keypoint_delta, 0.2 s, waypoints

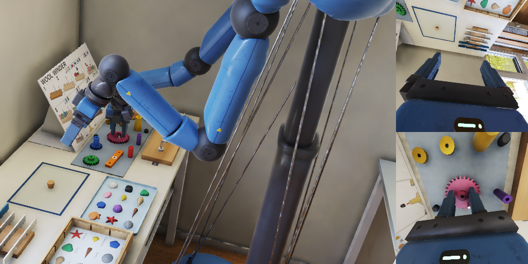R -161 1036 1708, 2 98 17, 99 0 -15, 35. L -224 715 1154, -42 91 9, -20 0 -98, 94. Base. Camera 1071, 8 50 86, 99 -15 0

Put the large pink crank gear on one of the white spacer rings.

R500502499501500501501501501 L501500500 B500500500
